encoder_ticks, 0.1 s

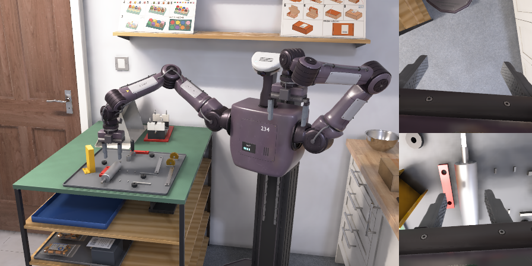R joints -1 124 -22 87 -69 35 61, 354 -613 87, 0 0 -100, -44 90 0, 56. L joints 8 146 29 111 82 115 -62, 260 164 384, 0 0 -100, 0 100 0, 110. Torso joints 631. Base. Camera 1506 655 779, -78 -53 -33, -57 82 2
2032,3458,1801,3033,1264,2446,2740,56,2140,3714,2375,3314,2977,3352,1337,110,631,0,0,2048

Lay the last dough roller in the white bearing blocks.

1968,3449,1866,3018,1269,2444,2772,56,2141,3713,2375,3315,2976,3352,1336,110,631,0,0,2048
